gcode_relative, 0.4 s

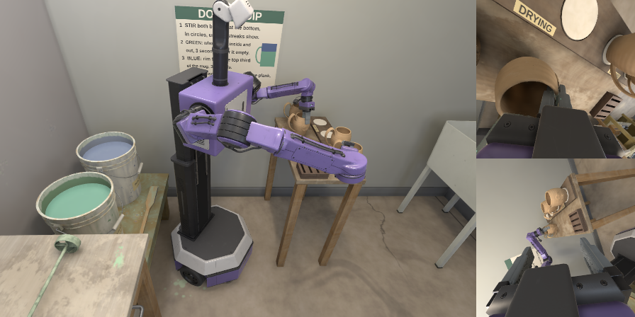R 586 -59 1091, -13 88 -45, 6 -45 -89, 94. L 336 547 878, 24 -21 -95, 71 -63 32, 11. Base. Camera 573 -911 1629, -34 73 -60, 89 45 5

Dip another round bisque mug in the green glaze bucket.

T2 G91 G1 X-1.1 Y0.1 Z40.3 A0.0 B0.0 C0.0 S0.1
